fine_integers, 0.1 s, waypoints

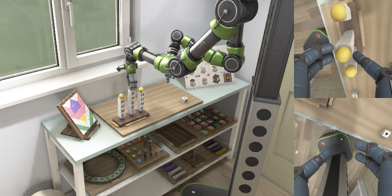R 383 -214 278, 0 0 -100, -16 -99 0, 43, tips 0 -31 145, 12 29 147, -12 29 146. L 586 -105 243, -10 14 -99, 58 -80 -17, 34, tips 0 26 146, 12 -25 146, -12 -25 146. Base. Camera 104 1421 1075, 21 -84 -49, -96 -26 3
38263,-21427,27801,-31301,2533,-35,4269,0,-3061,14525,1151,2924,14664,-1152,2912,14634,58633,-10495,24313,-28364,-9153,796,3382,0,2602,14554,1151,-2505,14617,-1151,-2476,14643,0,0,0

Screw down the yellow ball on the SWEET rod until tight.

38357,-21432,27763,-31376,2657,-106,4328,0,-3048,14527,1151,2934,14658,-1152,2898,14626,58741,-10555,24301,-27276,-12299,954,3383,0,2627,14560,1152,-2515,14611,-1152,-2488,14637,4,2,3
